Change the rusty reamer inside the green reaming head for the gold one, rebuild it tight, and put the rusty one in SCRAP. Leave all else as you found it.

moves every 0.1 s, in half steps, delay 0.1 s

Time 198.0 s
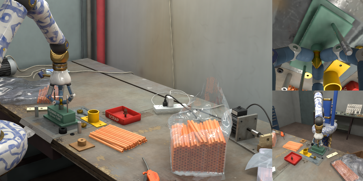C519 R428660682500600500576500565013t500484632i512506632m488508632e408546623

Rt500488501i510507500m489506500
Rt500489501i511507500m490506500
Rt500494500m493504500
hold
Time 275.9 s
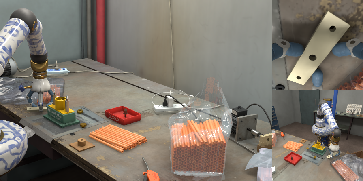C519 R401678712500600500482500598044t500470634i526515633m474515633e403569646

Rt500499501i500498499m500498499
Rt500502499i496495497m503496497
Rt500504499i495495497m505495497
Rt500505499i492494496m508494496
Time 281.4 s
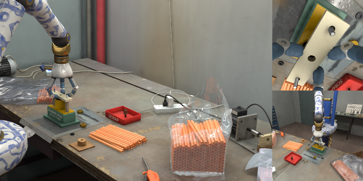C519 R430653684500600500576500565036t500470633i520513632m480513632e407544621

Rt500505498i500497499m501496499
Rt500500501i500500499m501500500
Ri501501500m499501500
Rt500499502i502501500m498501500
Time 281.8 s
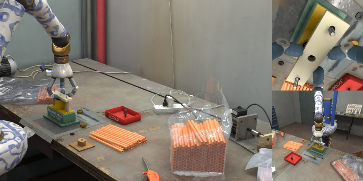C519 R430653684500600500576500565036t500469633i520513632m480513632e407544621

Rt500499502i502501500m497501500
Rt500498504i503501500m497501500
Rt500494506i508504504m492504504
Ri508503504m493503504
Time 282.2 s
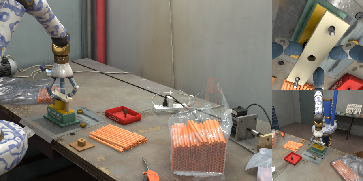C519 R430653684500600500576500565041t500467636i522515632m478515632e407544621

Rt500498500m494502503
Rt500501497
R502488495500498500500
R505470489500494500500t500502497
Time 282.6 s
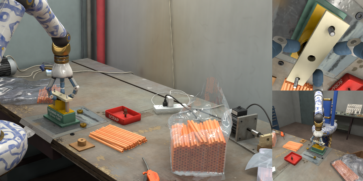C519 R430653684500600500576500565054t500463639i529517636m471517636e407544621

R512458468500480500500t500501499
R525456439500462500500
R534466417499450502500
R538480408499444502500
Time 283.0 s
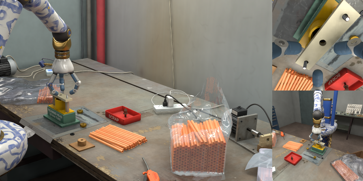C519 R432646677501600500566500575053t500465636i530518636m470517636e406539614

R539498406499442502500
R537518405500442500500
R532542416500450500500
R526566435498460499500
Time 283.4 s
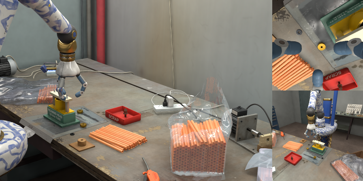C519 R440645657500600501530500595053t500465636i530518636m470517636e407534601

R517586455498472499500
R510596476500484500500
R503590488500494500500
R500572496
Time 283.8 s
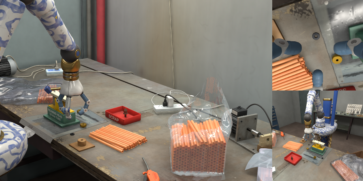C519 R444662647500600500509500600053t500465636i530518636m470517636e415538602

R498546499
R500520500
R500504500
hold
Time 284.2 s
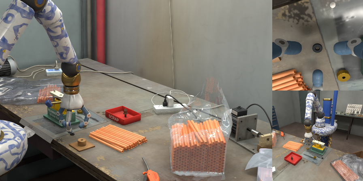C519 R445673647500600500508500600053t500465636i530518636m470517636e420543607

hold
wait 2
R500504500t500505496i496497497m504497497
R500508500t500511496i491494497m509494497
R499510502t500511497i490494497m510494497
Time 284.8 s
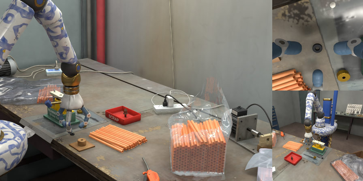C519 R445673647500600500508500600051t500466636i529517635m471517635e420543608

R499510502i494497499m506497499
R500510500i496498499m504498499
R501512498t500497500i497498499m503499499
R501512498t500501500i499499500m501499500
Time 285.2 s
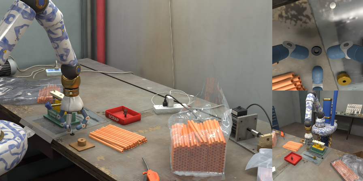C519 R444675647500600500508500600030t500477633i520512633m480512633e421544609

R500510500
R500510500
R500510500
R500512500
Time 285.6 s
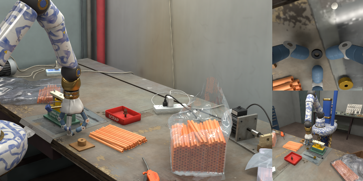C519 R445677647500600500508500600028t500478633i519511633m481511633e422546610

R498512499
R498508499
hold
hold
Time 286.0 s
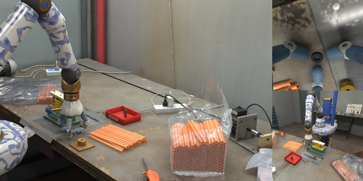C519 R445679647500600500508500600028t500478632i519511632m481511632e423547611

Rt500504500i496498500m504498500
hold
Rt500504500i496498500m504498500
Rt500503500i496498500m504498500
Rt500503501
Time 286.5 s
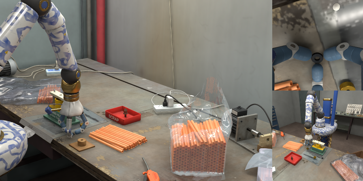C519 R444679647500600500508500600020t500482632i516509632m484509632e423547611

Rt500503501m503499501
Rt500507496i489494493m511494493
Rt500512492i483490487m517490487
Rt500509494i487492490m513493490
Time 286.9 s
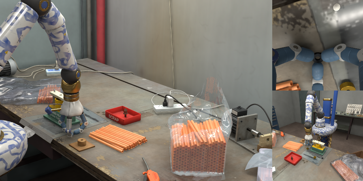C519 R444679647500600500508500600012t500486632i512507631m488507632e423547611

Rt500509494i486492490m513493490
R500502500t500509493i486491489m514493489
R500498500t500508494i487492490m513493491
R500490500t500507495i488493492m511494492
R499480502i489494493m510494493
R500478500t500506496i490494493m509495494
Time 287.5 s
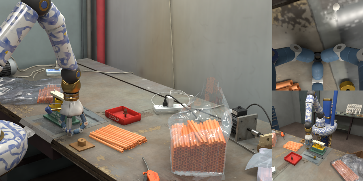C519 R444679647500600500508500600012t500486632i512507632m488507632e423546611

R500488500t500505496i491495493m508496494
Rt500504497i492495494m507496495
Ri492496495m506497496
Ri493496495
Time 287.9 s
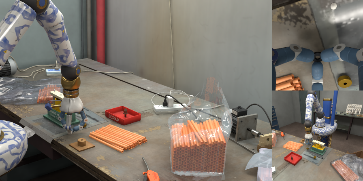C519 R444676647500600500508500600012t500486632i512507632m488506632e422545609

hold
hold
R500474500
R500448504
R497420512500502500500
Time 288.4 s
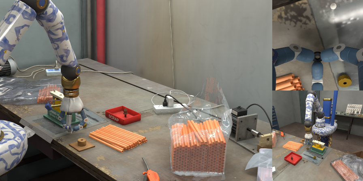C519 R444674647500600500508500600012t500485632i512507632m488506632e421544608

R492404523499506502500
R487400540499512502500
R482408556500516500500
R478420571500522500500
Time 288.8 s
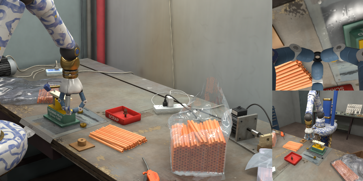C519 R443655651500600500513500599012t500485632i512507632m488506632e412536602

R475432581500524500500
R475450581499524502500
R478468571499520502500
R486492542500512500500
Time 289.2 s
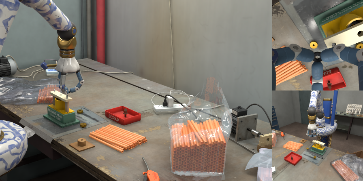C519 R438641667500600500529500596012t500485632i512507632m488506632e407536605

R494512515
R500514500
hold
hold
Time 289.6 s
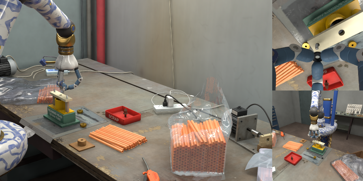C519 R436641672500600500534500594012t500485632i512507632m488506632e408537609

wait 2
R500500500
R500504500
R500508500
R500510500
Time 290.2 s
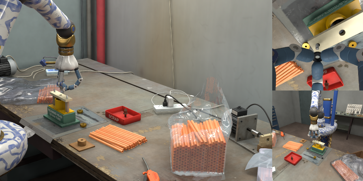C519 R436642672500600500534500594012t500485632i512507632m488506632e408537609

R500510500
R500510500
R500512500
R500512500
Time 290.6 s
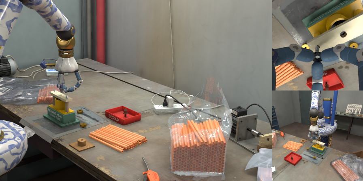C519 R436644672500600500534500594012t500485632i512507632m488506632e408538610

R500512500
R501510498
R501510498
R500510500
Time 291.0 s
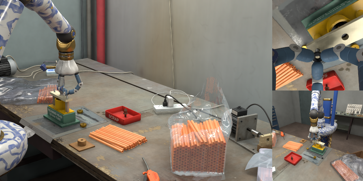C519 R436646672500600500534500594012t500485632i512507632m488506632e409539611

R500512500
R500512500
R498512499
R498510499
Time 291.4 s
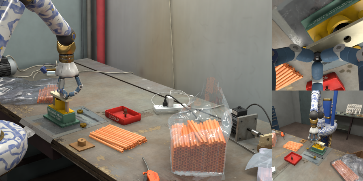C519 R436649672500600500534500594012t500485632i512507632m488506632e410540612

R500508500
hold
hold
hold
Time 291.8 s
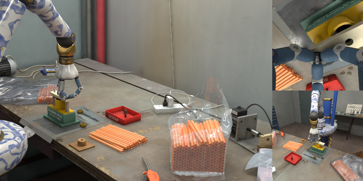C519 R436651672500600500534500594012t500485632i512507632m488506632e410540612

Rt500502499i496498497m504499498
Rt500501500i499500500m501500500
Rt500499500i501500500m499500500
Rt500498500i502501500m498501500
Rt500497500m497502500
Rt500494500i505503500m495503500
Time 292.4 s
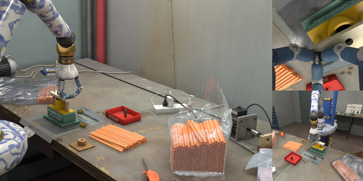C519 R436651672500600500534500594014t500484632i513507632m487507632e410540612

Ri505503501m495503501
Rt500496501i504503501m496503501
hold
hold
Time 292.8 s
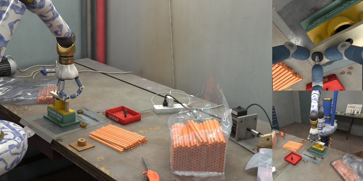C519 R436651672500600500534500594025t500479632i518510632m482510632e410540612

R499490502500502500500
R499468506500506500500
R496452524500518500500
R489450556500542500500
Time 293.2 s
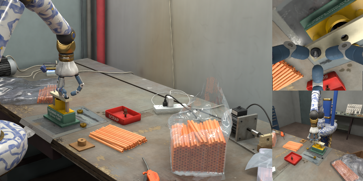C519 R436646673500600500537500593027t500478633i518511633m482511633e409539612

R483464584500564500500
R479484598498578499500
R477508601500580500500
R478530600500578500500
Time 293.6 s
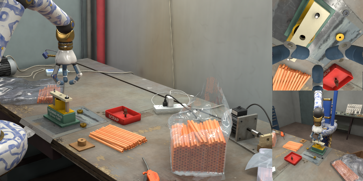C519 R432640691500600499575501566027t500478633i518511633m482511633e407543620

R481552588501570498500
R487576571501556498500
R490592548503540499500
R495602526503522499500
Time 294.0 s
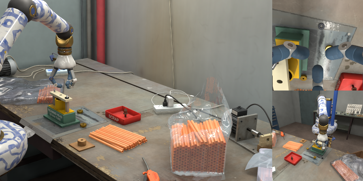C519 R428652708499600499597501526027t500478633i518511633m482511633e405557636

R498596510503510499500
R499580502
R501552498
R501524498
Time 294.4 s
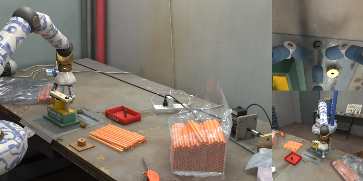C519 R428671710500600499598500518027t500478633i518511633m482511633e405568644

hold
hold
hold
R500516500
R500534500
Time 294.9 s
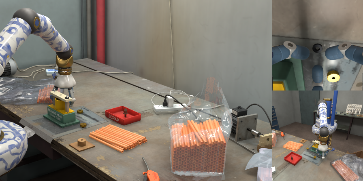C519 R428672710500600500598500518027t500478633i518511633m482511633e406569644

R499538502
R500528500e509516504
R500514500
Rm499500500
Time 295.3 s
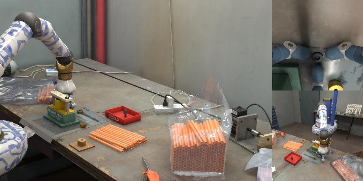C519 R428679711500600500598500518027t500478633i518511632m482511632e407573646

hold
Ri501501501
Rm499501501
hold
Rt500502501i499499501m501499501
Rt500505501i496498501m504498501
hold
Rt500504500i496498500m504498500
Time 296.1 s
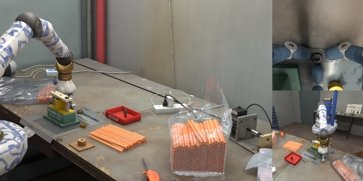C519 R428679711500600500598500518024t500480633i517510632m482510632e407573646

Rt500501500i499499500m502499500
Rt500508495i489493492m511493492
Rt500516488i479488481m521488481
Rt500519485i476486476m524486476
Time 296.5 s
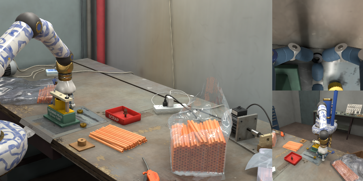C519 R428679711500600500598500518013t500485631i512507631m488507631e407573646

Rt500515489i480488482m521488482
Rt500513491i482489485m518489485
Rt500512492i483490487m517490487
R501498498t500511493i484491488m516491488
R501494498t500510493i485491489m515492489
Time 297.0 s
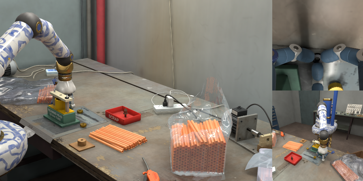C519 R428679711500600500598500518012t500486631i512507631m488507631e407573646

R500484500t500509494i487492490m514492490
R500476500t500508494i488493491m512493491
R500482500t500507495i490494492m511494492
Rt500506496i491495493m510495493
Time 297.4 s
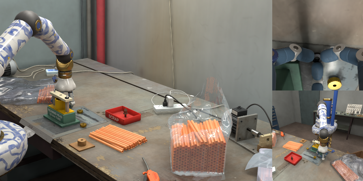C519 R428676711500600500598500518012t500486632i512507631m488507631e407571645

Ri492495494m509496494
Rt500505496i492496494m508496494
hold
Rt500505497i493496495
R500496500
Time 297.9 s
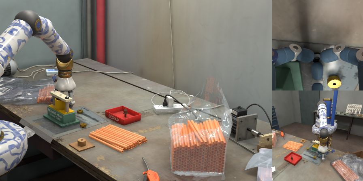C519 R428676711500600500598500518012t500485631i512507631m488507631e407571645

R498478499t500506496i492496494
R499454497
R496428489
R493412482
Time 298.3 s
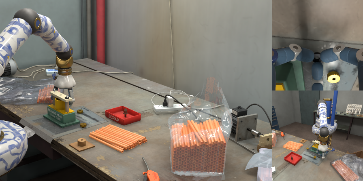C519 R428671710500600500598500518012t500485632i512507631m488507631e406568643

R488406468
R482408457
R478414447
R474424440
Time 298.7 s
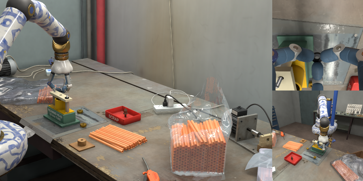C519 R425652704500600501598500518012t500485632i512507631m488507631e403554634

R475442443
R480462452
R489488471
R496508489
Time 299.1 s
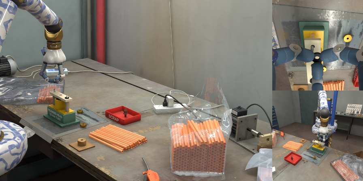C519 R420640693500600501598500519012t500485632i512507631m488507631e398543623

R500512500
hold
R500500500
hold
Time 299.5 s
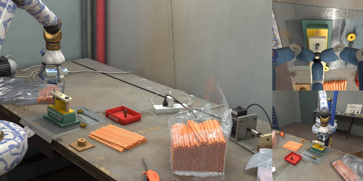C519 R420641691500600500598500518012t500485632i512507631m488507631e398542622

hold
R500502500
R500504500
R501506498
R501510498
R500512500
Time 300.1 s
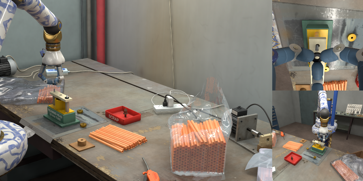C519 R420642691500600500598500518012t500485632i512507631m488507631e398543623

R500512500
R500510500
R501510498
R500510500
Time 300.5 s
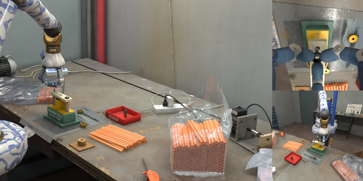C519 R420645691500600500598500518012t500485632i512507631m488507631e398543624

R500510500
R500512500
R501512498
R500512500
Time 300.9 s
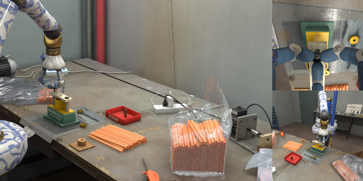C519 R420647691500600500598500518012t500485632i512507631m488507631e399544625

R500510500
R500510500
R500512500
R500510500
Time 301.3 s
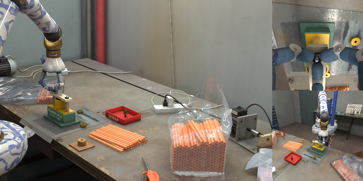C519 R420649691500600500598500518012t500485632i512507631m488507631e399545625

hold
R500500500i491495494m509495494
Ri491495493m509495493
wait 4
Rt500504497i494496495m507496495
Rt500501499i498499499m502499499
R501498498t500499500i501500500m499500500
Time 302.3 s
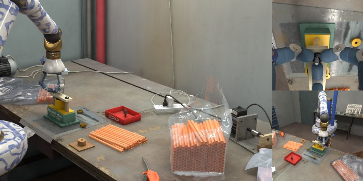C519 R420650691500600500598500518012t500485631i512506631m488507631e399545626

Rt500498500i501501500m499501500
Rt500498500i502502500m498502500
Rt500494501i506504501m494504501
Rt500490501i510506501m491505501
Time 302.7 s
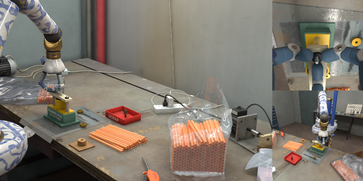C519 R420650691500600500598500518015t500483631i513508631m486508631e399545626

Rm492505501
hold
hold
hold
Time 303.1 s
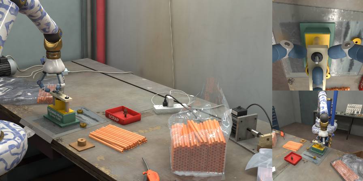C519 R420650691500600500598500518036t500474632i522513632m478513632e399545626

hold
R500496500
R502480501
R510466507500504500500
R536468518500514500500
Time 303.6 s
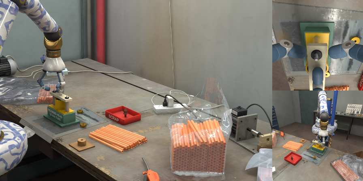C519 R420648691500600500598500518036t500474632i522513632m478513632e399545625

R561484529500524500500
R574516535500528500500
R574542535500528500500
R567562532500526500500
